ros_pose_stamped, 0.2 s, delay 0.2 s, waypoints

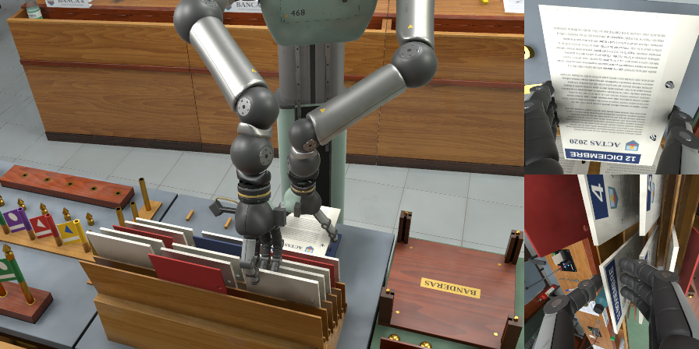R 790 -193 322, 34 -2 -94, -86 40 -31, 22, tips 0 -20 145, 23 19 147, 0 19 147, -23 19 146. L 463 -85 98, -3 -3 -100, 37 93 -4, 126, tips 0 84 140, 23 -80 143, 0 -79 143, -23 -79 143. Base. Camera 1560 -166 1165, -78 -1 -62, 4 100 -6
right_pose: {position: {x: 0.7901, y: -0.1930, z: 0.3224}, orientation: {x: -0.538, y: 0.826, z: -0.101, w: 0.137}}
right_gripper: {position: 0.0218}
right_thumb: {thumb_x: 0.0000, thumb_y: -0.0205, thumb_z: 0.1446}
right_index: {index_x: 0.0230, index_y: 0.0187, index_z: 0.1466}
right_middle: {middle_x: 0.0000, middle_y: 0.0190, middle_z: 0.1467}
right_ring: {ring_x: -0.0230, ring_y: 0.0190, ring_z: 0.1463}
left_pose: {position: {x: 0.4626, y: -0.0847, z: 0.0983}, orientation: {x: -0.187, y: -0.982, z: 0.016, w: 0.012}}
left_gripper: {position: 0.1261}
left_thumb: {thumb_x: 0.0000, thumb_y: 0.0837, thumb_z: 0.1396}
left_index: {index_x: 0.0230, index_y: -0.0799, index_z: 0.1432}
left_middle: {middle_x: 0.0000, middle_y: -0.0794, middle_z: 0.1430}
left_ring: {ring_x: -0.0230, ring_y: -0.0795, ring_z: 0.1432}
base: {forward: 0.0000, left: 0.0000, turn_left: 0.000}

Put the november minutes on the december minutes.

right_pose: {position: {x: 0.7900, y: -0.1928, z: 0.3225}, orientation: {x: -0.537, y: 0.826, z: -0.100, w: 0.137}}
right_gripper: {position: 0.0209}
right_thumb: {thumb_x: 0.0000, thumb_y: -0.0204, thumb_z: 0.1446}
right_index: {index_x: 0.0230, index_y: 0.0182, index_z: 0.1466}
right_middle: {middle_x: 0.0000, middle_y: 0.0192, middle_z: 0.1466}
right_ring: {ring_x: -0.0230, ring_y: 0.0192, ring_z: 0.1462}
left_pose: {position: {x: 0.4636, y: -0.0844, z: 0.0973}, orientation: {x: -0.190, y: -0.981, z: 0.021, w: 0.007}}
left_thumb: {thumb_x: 0.0000, thumb_y: 0.0648, thumb_z: 0.1471}
left_index: {index_x: 0.0230, index_y: -0.0700, index_z: 0.1471}
left_middle: {middle_x: 0.0000, middle_y: -0.0685, middle_z: 0.1470}
left_ring: {ring_x: -0.0230, ring_y: -0.0698, ring_z: 0.1476}
base: {forward: 0.0000, left: 0.0004, turn_left: 0.000}
